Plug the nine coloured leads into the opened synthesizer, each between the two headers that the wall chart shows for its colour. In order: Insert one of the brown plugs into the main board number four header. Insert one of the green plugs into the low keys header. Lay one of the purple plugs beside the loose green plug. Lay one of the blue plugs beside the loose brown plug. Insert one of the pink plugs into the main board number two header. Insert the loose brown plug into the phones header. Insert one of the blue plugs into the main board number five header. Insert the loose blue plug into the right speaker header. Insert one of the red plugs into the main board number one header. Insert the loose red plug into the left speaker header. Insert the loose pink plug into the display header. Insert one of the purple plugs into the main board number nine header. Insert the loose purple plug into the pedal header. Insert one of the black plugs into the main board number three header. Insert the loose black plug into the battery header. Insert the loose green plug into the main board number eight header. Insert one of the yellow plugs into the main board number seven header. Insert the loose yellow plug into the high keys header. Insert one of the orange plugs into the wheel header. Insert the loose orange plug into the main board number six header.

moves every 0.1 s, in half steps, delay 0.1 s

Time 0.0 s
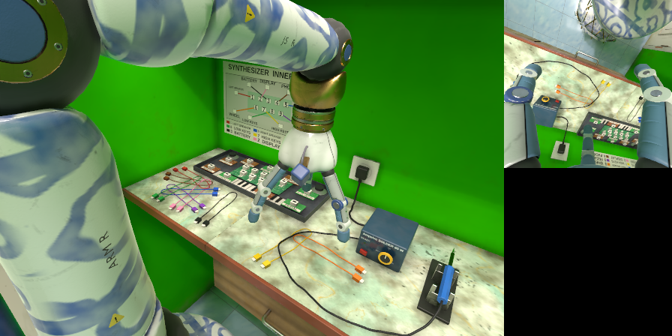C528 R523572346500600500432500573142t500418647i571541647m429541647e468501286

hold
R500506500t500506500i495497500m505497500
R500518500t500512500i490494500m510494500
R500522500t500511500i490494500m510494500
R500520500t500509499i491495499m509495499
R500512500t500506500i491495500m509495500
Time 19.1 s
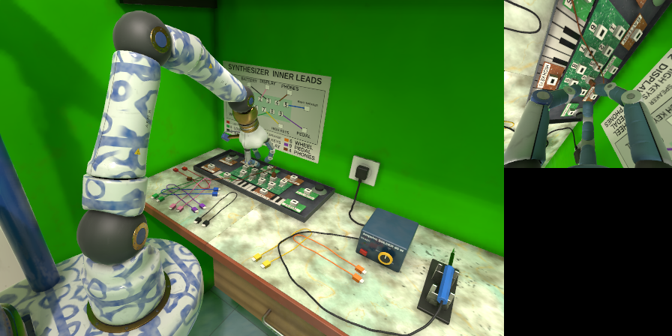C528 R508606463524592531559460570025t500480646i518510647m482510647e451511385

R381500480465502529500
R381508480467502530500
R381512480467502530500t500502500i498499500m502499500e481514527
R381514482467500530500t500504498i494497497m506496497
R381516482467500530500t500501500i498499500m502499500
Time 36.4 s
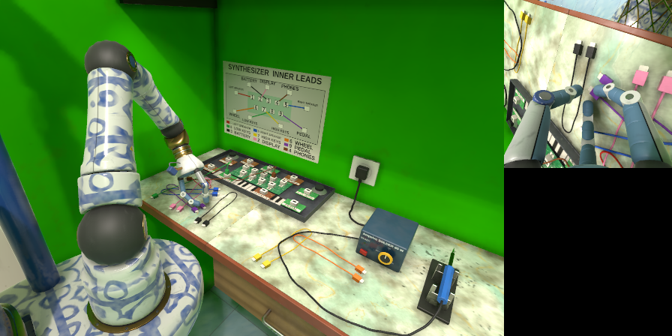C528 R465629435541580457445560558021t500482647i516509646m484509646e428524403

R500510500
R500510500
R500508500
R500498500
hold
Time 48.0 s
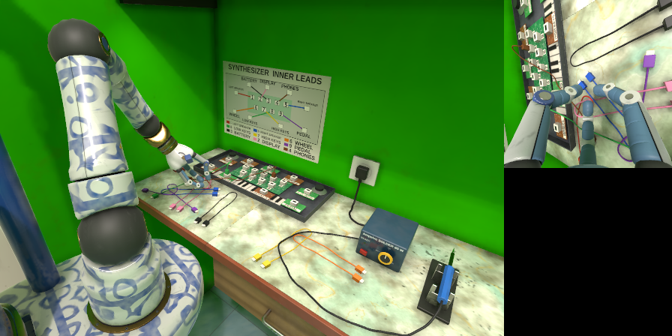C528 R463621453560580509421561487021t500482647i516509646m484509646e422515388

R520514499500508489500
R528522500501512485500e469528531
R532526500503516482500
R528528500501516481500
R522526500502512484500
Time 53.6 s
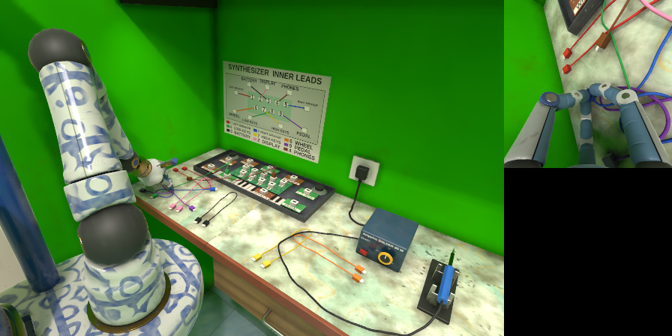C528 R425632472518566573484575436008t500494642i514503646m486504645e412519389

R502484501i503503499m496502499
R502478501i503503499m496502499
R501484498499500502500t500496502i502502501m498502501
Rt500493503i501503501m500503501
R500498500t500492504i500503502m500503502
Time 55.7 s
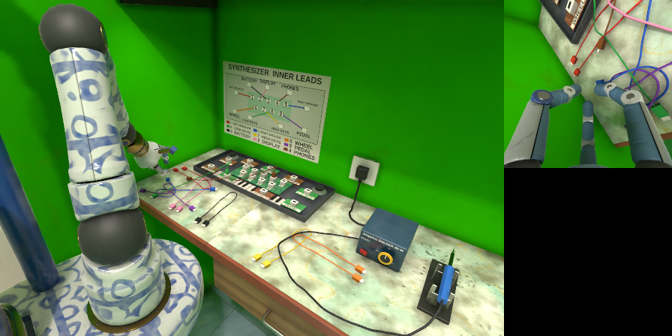C528 R425617470518576563453563438024t500480647i517510646m483510647e427509378

R509476482483548532500
R512484479481552531500
R516488481480552531500
R518494481480552529500
R519496479479554526500
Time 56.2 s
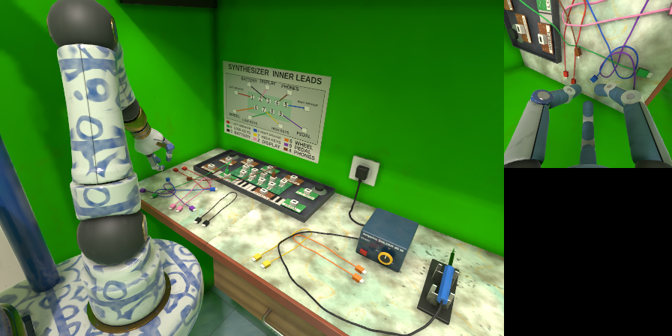C528 R428611464517589543415535461024t500480647i517510646m483510647e434506375

R519498479480554524500
R521500480479556522500
R521500478479556520500
R521500478478558517500t500501500i499500500m501499500
R521500478478558513500t500505498i494497497m506496497
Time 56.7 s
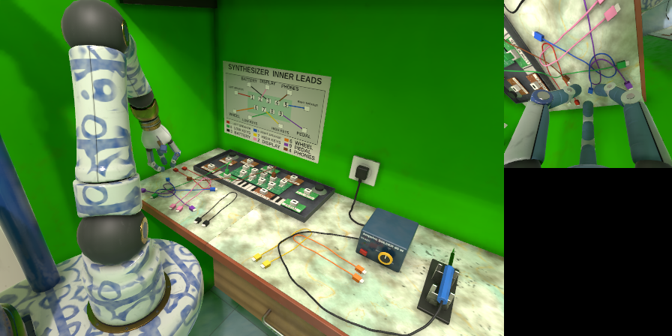C528 R433610458512598518401511506024t500480647i517510646m483510647e437507378

R522500481479558511500t500501500i499500500m501499500
R521500480477556508500t500505498i494496497m506496497
R521498480476558506500t500498501i502501501m498501501
R521500480476556501500t500499501
R521500480475556499500i503502502
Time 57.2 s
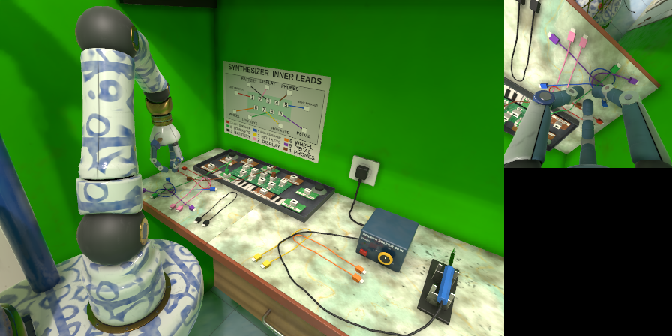C528 R438610452506600493417508556014t500484645i513507645m487507645e438510384

R518502481473556498500m498501501
R520504482474556496500
R518506481474556496500
R517508483472556494500
R516514487471554491500
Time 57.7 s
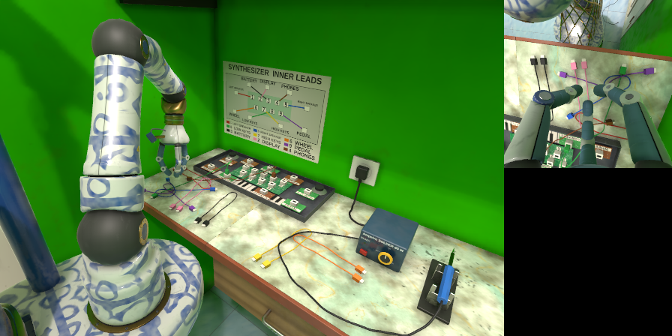C528 R443611446498595469457527586021t500482647i516509647m484509646e440515392

R513522490472552489500
R509530493471550487500
R506534496472546485500
R503532499477536487500
R501528498483528489500
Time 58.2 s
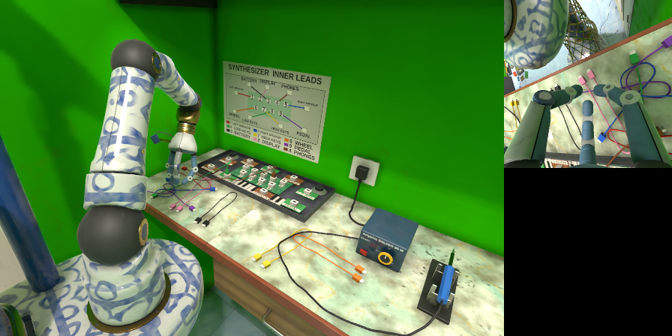C528 R445617443488585448505552585021t500482647i516509647m484509646e441525405

R501520498488518491500
R500512500493510495500
R500504500496506499500
hold
hold
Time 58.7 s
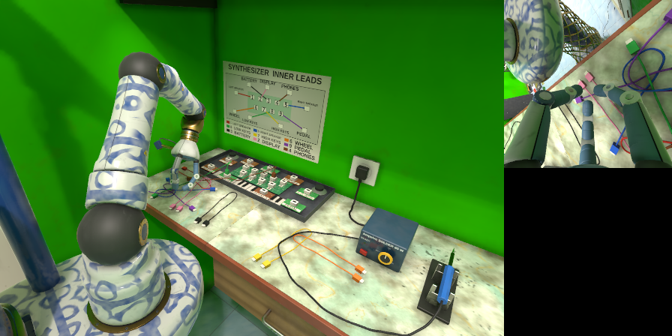C528 R445621442484580442522560577021t500482647i516509647m484509646e441530410

hold
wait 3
R497506492496498500500
R491514484490498503500
R488522476485498505500
R487528472481498505500
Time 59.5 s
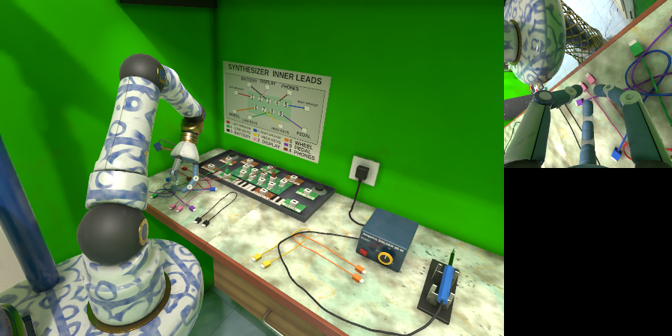C528 R444623441484578439520563575021t500482647i516509647m484509646e441531411

R489528474481496505500
R490526481483496504500
R494520487489498502500
R497516492493500502500e493518512
R494510498
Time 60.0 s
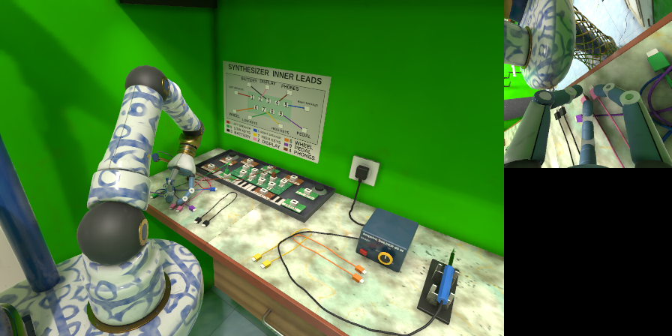C528 R442629435483567428516574565021t500482647i516509647m484509646e440538416

R490508503
R492504503500510500500
R495502502500520500500
R497502503500522500500
R495502502500522500500
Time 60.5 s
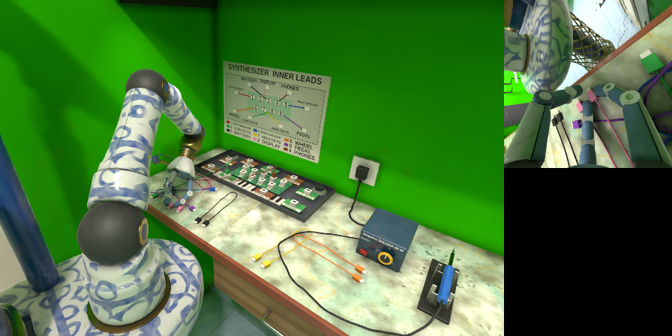C528 R440631435477566428520575563021t500482647i516509647m484509646e440540417

R497504501499514502500
R503504499
hold
hold
R503502499500510500500t500503500i497500500m502500501
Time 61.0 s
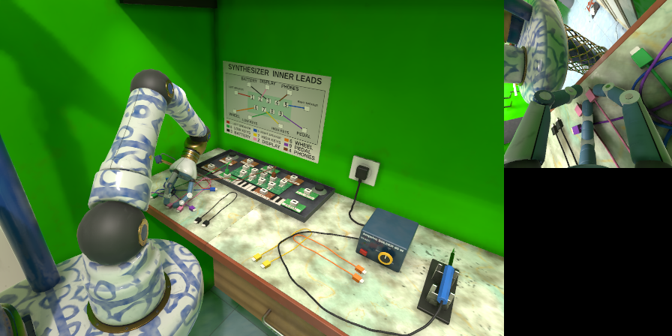C528 R439632435470565431526576560020t500482647i516508646m484508646e442540417

R502506501500516500500t500505500i495499500m504499500
R502506501500512500500t500505500i496499500
R500506500t500501500i499501500m501501500
Rt500504498i494499498m507499498
Rt500509495i487496494m513496494
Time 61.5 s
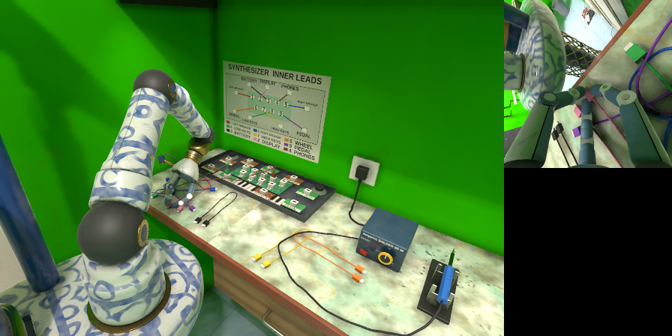C528 R439633436464565433531576558013t500487647i514505646m486505646e444540417

Rt500513493i482493490m518493490
Ri482493490m518493490
hold
hold
R500488500506500496500
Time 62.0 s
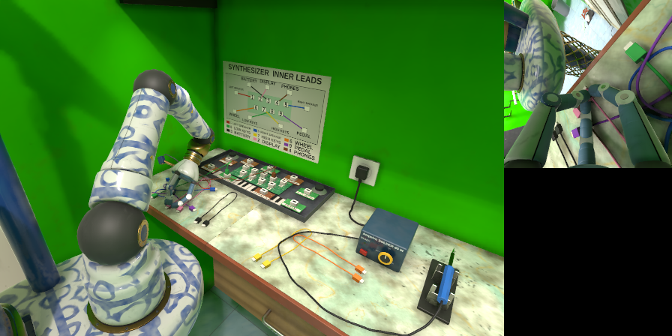C528 R439633435464565433531576558004t500495642i513502645m488502645e444540417

R501472498510500491500t500506497i481494490m518494490
R504456500518502486500i481494489
R513448505524502482500
R542448514530502477500
R570456523535502475500m519494489
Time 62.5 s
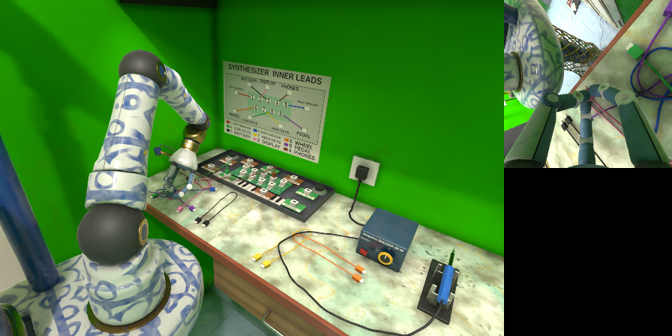C528 R442624436472579445540561568004t500496642i513502645m488502645e441529409

R593466532538504474500
R603474538539504472500
R607480544537504471500
R610480549539504472500e507482477
R607478556539504472500
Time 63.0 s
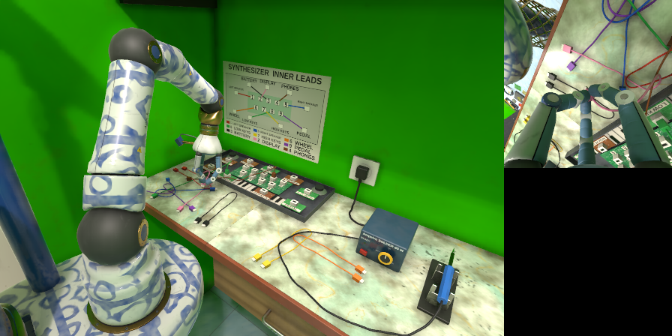C528 R469617447492597477553524581004t500496642i513502645m488502645e444518397

R598476562539502472500
R592476572541502473500
R585478580541504473500
R574486591542506474500
R561500597542504474500
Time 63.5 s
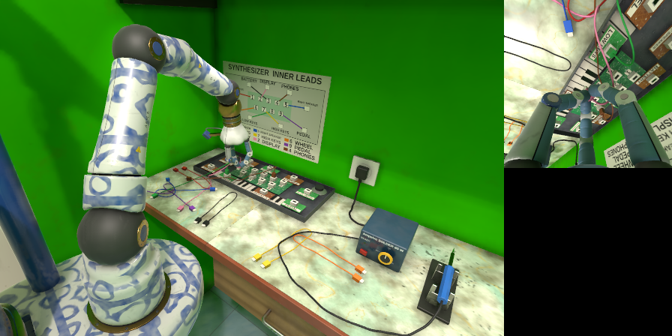C528 R495611467516598512557481580004t500496642i513502645m488502645e447517395

R547520585542504475500
R533536564539504477500
R521544540533502481500
R514546520527500485500
R508536507520500488500
